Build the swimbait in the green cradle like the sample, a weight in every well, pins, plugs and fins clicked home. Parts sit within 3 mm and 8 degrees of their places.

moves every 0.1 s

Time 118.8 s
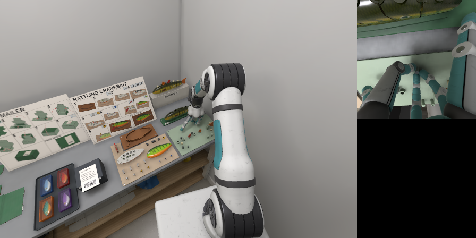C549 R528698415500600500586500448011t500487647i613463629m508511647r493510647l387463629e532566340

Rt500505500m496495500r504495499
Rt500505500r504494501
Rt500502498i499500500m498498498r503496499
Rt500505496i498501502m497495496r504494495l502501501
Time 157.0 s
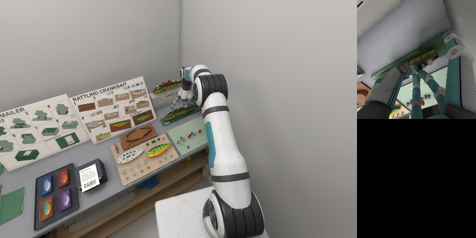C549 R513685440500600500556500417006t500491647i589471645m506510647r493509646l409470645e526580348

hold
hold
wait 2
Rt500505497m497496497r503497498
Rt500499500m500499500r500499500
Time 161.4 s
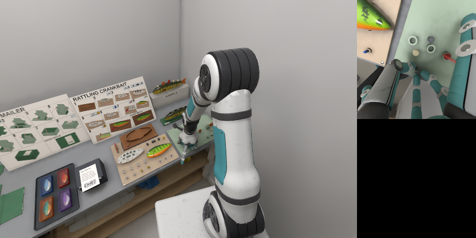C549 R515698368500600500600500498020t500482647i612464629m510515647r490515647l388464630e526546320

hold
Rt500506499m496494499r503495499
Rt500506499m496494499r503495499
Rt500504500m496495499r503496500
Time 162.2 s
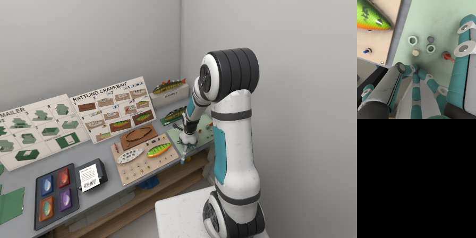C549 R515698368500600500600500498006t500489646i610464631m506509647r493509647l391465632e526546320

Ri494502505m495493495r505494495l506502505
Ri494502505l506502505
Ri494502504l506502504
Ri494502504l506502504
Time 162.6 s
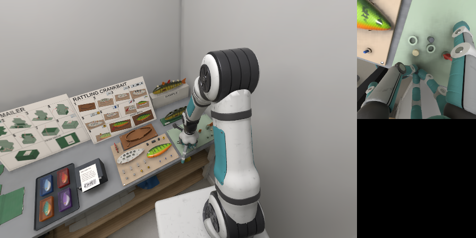C549 R515698368500600500600500498005t500490646i603467637m506508646r493509646l398467638e526546320

Ri493502504l507502504
R501498500i493502504l507502504
R500489504500503500500i493502504l507502504
R499479512500507500500i495502503l507502504
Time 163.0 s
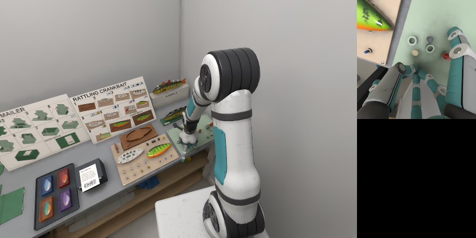C549 R514696369500600500600500496005t500490646i595469642m506508646r493509646l406469643e526546318

R497476527500512501500i495501503
R494478541500517501500
R493481551500519500500
R492484555500519500500
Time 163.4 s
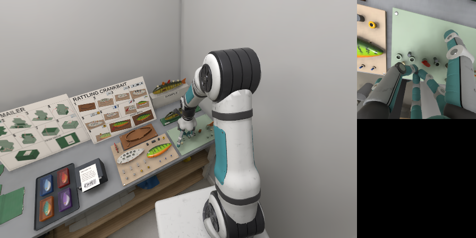C549 R512687386500600500596500474005t500490646i590470645m506508646r493509646l411471645e526547321

R492486556500519500500
R492487556500519500500
R492489556501519500500
R492491556501519500500
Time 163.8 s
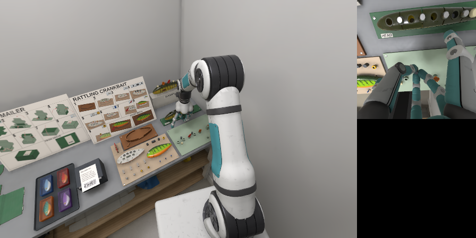C549 R508681411500600499585500447005t500490646i590470645m506508646r493509646l411471645e525557332

R492493554501519500500
R493495550501518500500
R495499539501515500500
R497502525501512500500
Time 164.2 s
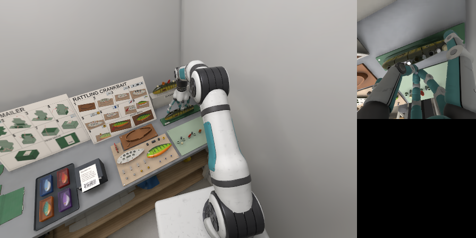C549 R505680432500600499567499426005t500490646i590470645m506508646r493509646l411471645e523571343

R499501512501507501500
hold
R501498499501500500500
hold
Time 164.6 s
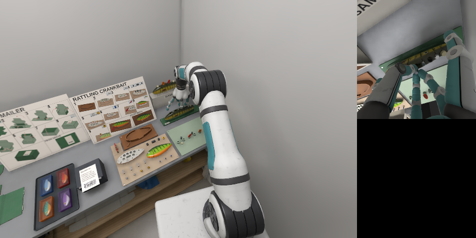C549 R505681435500600500563500422005t500490646i590470645m506508646r493509646l411471645e523574345

hold
R501502499
R501504499
R502504499
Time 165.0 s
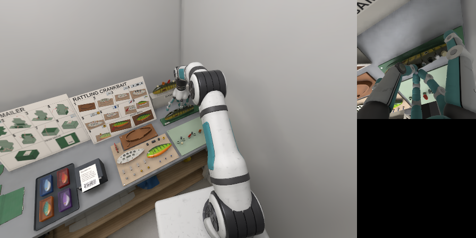C549 R505682435500600500563500422005t500490646i590470645m506508646r493509646l411471645e522574345

R501503500
R501503500
R501503499
R501502499
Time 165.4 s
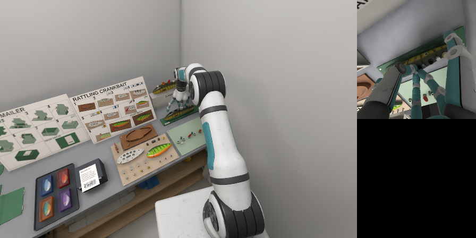C549 R505683435500600500563500422005t500490646i590470645m506508646r493509646l411471645e523575345

hold
hold
hold
Rt500505497m497497498r503497498
Rt500499500m500499500r500499500
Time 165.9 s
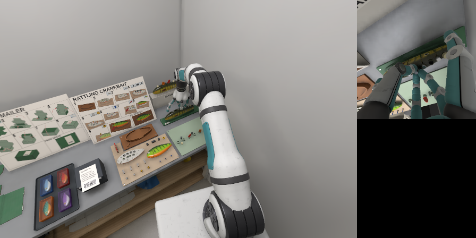C549 R505684435500600500563500422006t500489646i590470645m506509647r493509646l411471645e522575345

Rm500501500r500501500
Rm500501500r500501500
Rt500500499m501501499r499501499
Rt500499499m501501499r499501499
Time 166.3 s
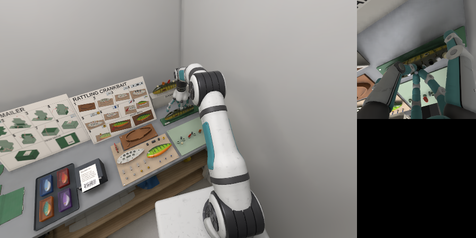C549 R505684435500600500563500422009t500488646i590470645m507510647r492510646l411471645e522575345

Rt500496500m502503500r498503500
Rt500497500
Ri509497495l490497495
Rt500499500i513496492l487496492
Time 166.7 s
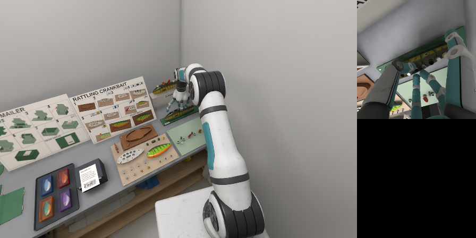C549 R505684435500600500563500422016t500485646i594469643m509513647r490513646l406469643e522575345

R501495498500497500500i515495490l484495489
R502488497500490500500t500499501i513496491l486496489
R504485493500482500500t500498501i509497493m501502500r499501501l489497492
R506488487500473500500i506498495r499501500l493498495
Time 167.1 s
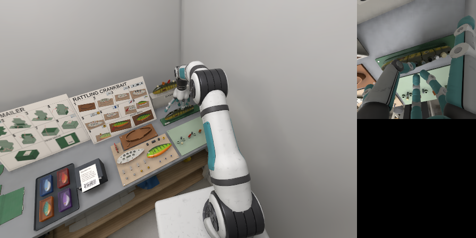C549 R506680433500600500577500436018t500483647i610464632m510514647r490513647l389464631e523572344

R508493482500468500500i503499497
R509497480500466500500r500501500
R509500479500465500500i504499496l499499499
R510502478499464500500l498499498
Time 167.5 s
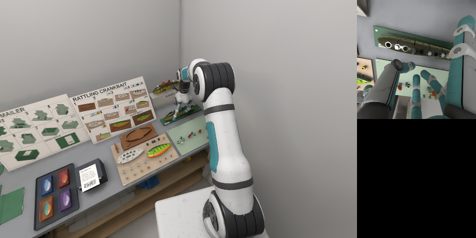C549 R509679425500600501599500484020t500482647i610464631m510515647r490514647l388464630e525565339

R510503477499465500500
R510505477500465500500l499500499
R509505477500465500500
R510505477500465500500
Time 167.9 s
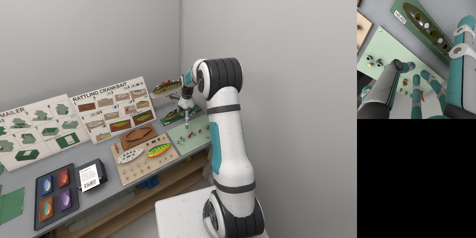C549 R513681415500600500593500537020t500482647i610464631m510515647r490514647l387463629e526559334

R510506478500465500500
R510507478499465500500
R510507478499465500500
R510508477500465500500
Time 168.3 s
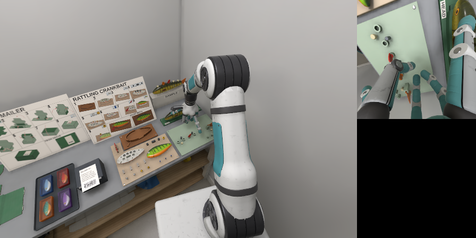C549 R517685406500600500561500579020t500482647i610464631m510515647r490514647l387463629e528555330

R509508478500465500500
R509508479500465500500
R509508480500466500500
R508509481500467500500
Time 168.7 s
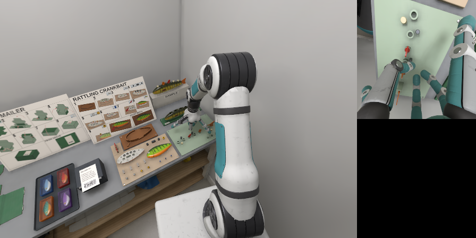C549 R521689397500600500513500599020t500482647i610464631m510515647r490514647l387463629e530552327

R506509486500471500500
R504507491500478500500
R502505495500487500500
R501502498500495500500
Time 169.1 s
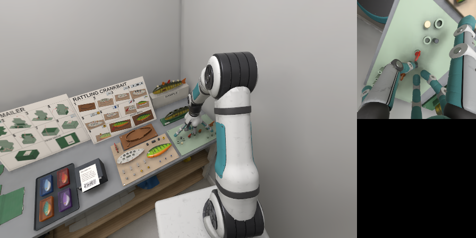C549 R522692393500600500486500599020t500482647i610464631m510515647r490514647l387463629e530552327

hold
R501499499500500500500
R501499499
R501502500
R501509500
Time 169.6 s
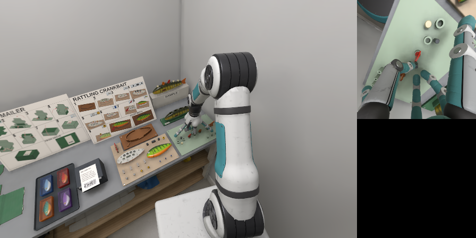C549 R522693394500600500485500599020t500482647i610464631m510515647r490514647l387463629e530552328

R501512499
R501511499
R501507499500500500500
R501505499
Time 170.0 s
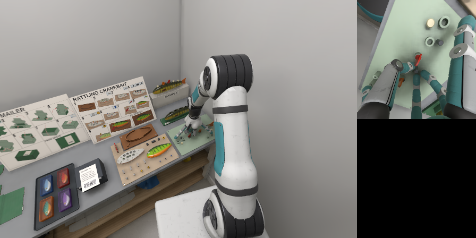C549 R522697393500600500485500599020t500482647i610464631m510515647r490514647l387463629e530555330

hold
hold
Rt500503500i502499498m499498500r501498500
Rt500506500m497495500r503496500
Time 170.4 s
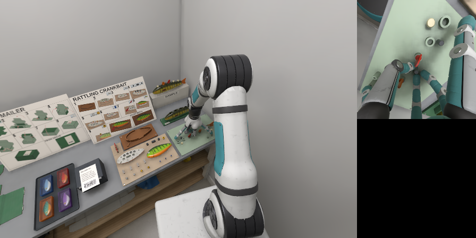C549 R522698393500600500485500599018t500484647i610464631m510514647r490514647l387463629e530555331

Rr503496500
Rt500506500m496495500r503495500
Rt500506500m496495500r503495500
Rm496495499r504495499
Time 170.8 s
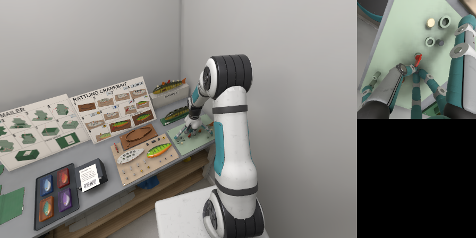C549 R522698393500600500485500599007t500489648i611464631m507509648r493510648l387463629e530555331

Rt500504498m498497498r502497498
Rt500507495i500501500m496494495r504495496l503501503
Rt500511492i497501503m494492493r506493493l506502505
Rt500511493i494502505r506492494l506502505
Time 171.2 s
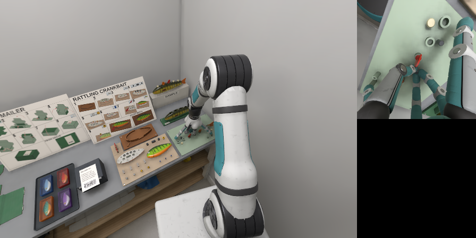C549 R522698393500600500485500599005t500490647i609465633m507509647r493509647l389464631e530555331

Ri494502505l506502505
Ri494502505l506502505
Ri495502504l506502505
Rl506502504
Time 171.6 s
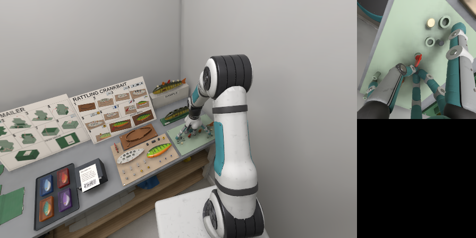C549 R522698393500600500485500599005t500490647i601467639m506509647r493509647l398467638e530555331

Rl506502504
R500498500
R499492502500499500500l505502503
R496485507500498500500
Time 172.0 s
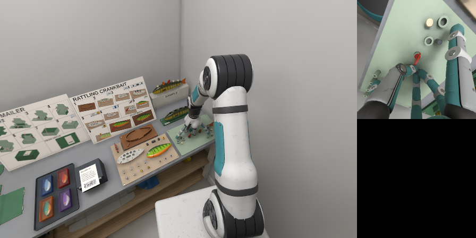C549 R521696394500600500484500599005t500490647i600468640m506509647r493509647l404469642e530554330

R489480516500496500500
R481479526500494500500i499500500l503501502
R475480534500493500500
R472481538500493500500
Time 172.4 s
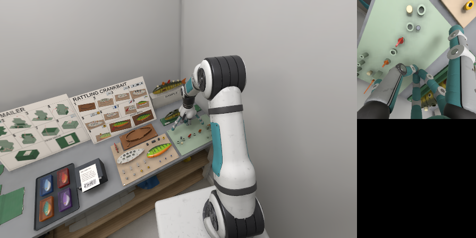C549 R512687407500600500475500597005t500490647i599468640m506509647r493509647l407470644e527556331

R471481540500492500500i496501502
R472483541500492501500i494502503l500499499
R474486538500493501500
R477489533501494500500i495502503r506493495
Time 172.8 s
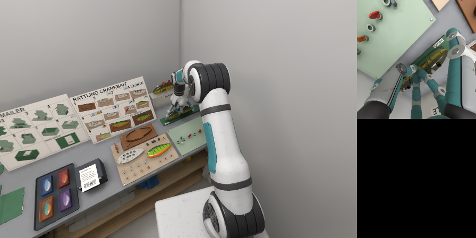C549 R500681424500600499464501593005t500490647i593470643m506509647r493509647l408470644e521565338

R483495524501495500500i495502502l503501501
R489500515501496501500
R496501507
R500500501500499500500
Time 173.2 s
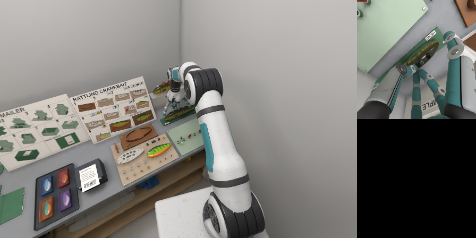C549 R496680430500600500460500592005t500490647i589471645m506509647r493509647l410471645e519571342

R501499499
hold
hold
R502501499
R502503499
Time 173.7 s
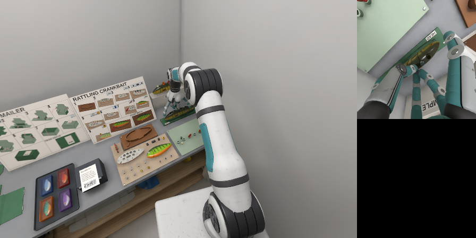C549 R496681430500600500459500591005t500490647i589471645m506509647r493509647l411471645e519572342

R501504499
R501503499
R501503499
R501503499
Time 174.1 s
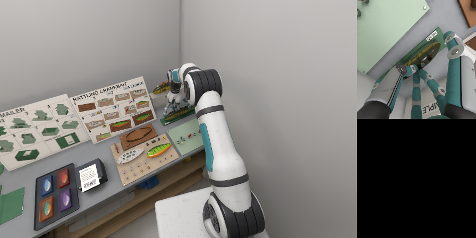C549 R496683430500600500459500591005t500490647i589471645m506509647r493509647l411471645e518572343

R501502499
hold
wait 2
Rt500505497m497496497r503496497
Rt500501500m500499500r500499500
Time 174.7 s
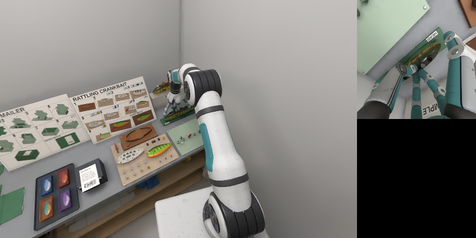C549 R496684430500600500459500591006t500490647i589471645m507509647r493509647l411471645e518573343

Rt500499500m500501500r500501500
Rm500501500r500501500
Rt500499499m500501499r500501499
Rt500499499i502499499m501501499r499501499l498500499
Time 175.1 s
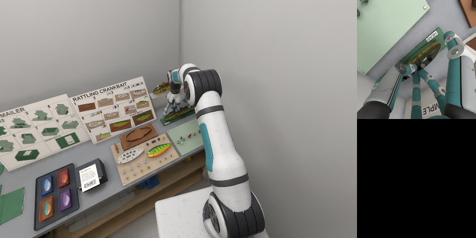C549 R496684430500600500459500591009t500488647i589471645m508511647r492511647l411471645e518573343

Rt500494499i504499498m503504499r497504499l496499498
Rt500495500i514495493m502503500l487496492
Ri516495491r499502500l484495490
Ri513496491r500500501l485495490
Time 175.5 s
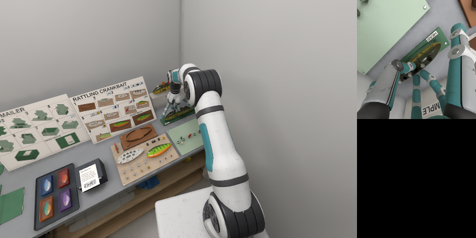C549 R496684430500600500459500591017t500483647i603467637m510513646r490514646l397467637e518573343

R501495498500497500500i508497494l489496492
R502487495500491500500i507497493l493498495
R503484489501483500500t500499500i506498495m501501500r499501500l496499497
R505489481500474500500
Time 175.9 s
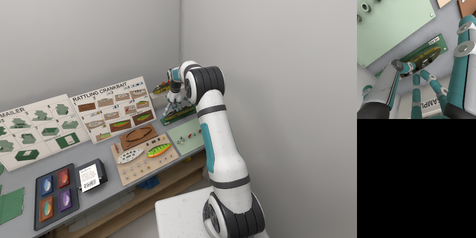C549 R497679427500600500443500582018t500483647i612464630m510514647r490514647l388464630e519569340

R506495475500468500500l499500499
R506500472500466500500
R506503470500466500500
R507506469499466500500
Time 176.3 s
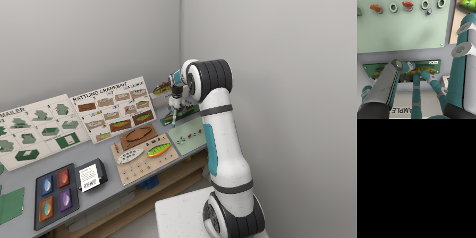C549 R499679416500600501413500549020t500482647i613463629m510514647r489515647l387464629e520560334

R507507469499466500500
R507508470500467500500
R507508469500467500500
R506509469500466500500
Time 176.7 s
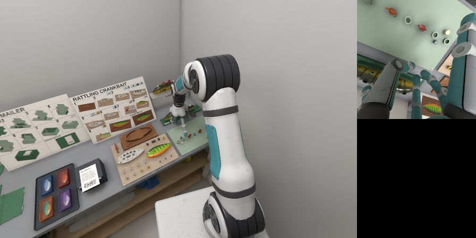C549 R501684402500600500400500493020t500482647i613463629m510514647r489515647l387464629e521554328

R506510470500466500500
R507511470500467500500
R507511472499467500500
R506511475499468500500
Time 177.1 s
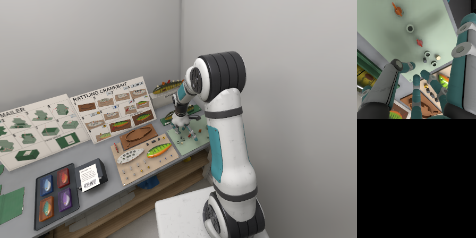C549 R504689389500600500416500445020t500482647i613463629m510514647r489515647l387464629e522550324

R504511480500473500500
R503510486500479500500
R502506493500487500500
R502502497500495500500
